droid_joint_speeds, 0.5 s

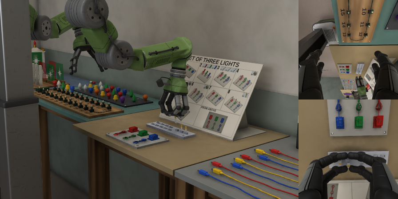R joints 1 -1 25 71 132 133 45, 446 -203 69, -17 2 -99, 9 100 0, 0, tips 18 -7 130, 18 6 130, -18 9 131, -18 -9 131. L joints 25 -29 75 59 133 156 -93, 401 260 201, -6 -37 -93, 99 -14 -1, 126, tips 18 74 147, 18 -74 147, -18 -74 147, -18 74 147. Torso joints 843. Base. Camera -715 -1334 489, 66 72 -21, 73 -68 0

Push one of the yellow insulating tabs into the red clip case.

[-0.32, -0.35, 0.10, 0.30, -0.08, 0.21, 0.18, 1.00, 0.000, 0.000, 0.000, 0.000, 0.000, 0.000, 0.000, 0.000, 0.000, 0.000, 0.000, 0.000, 0.00, 0.00, 0.00, 0.00, 0.00, 0.00, 0.00, 0.00, 0.000, 0.000, 0.000, 0.000, 0.000, 0.000, 0.000, 0.000, 0.000, 0.000, 0.000, 0.000, 0.000, 0.000, 0.000, 0.000]
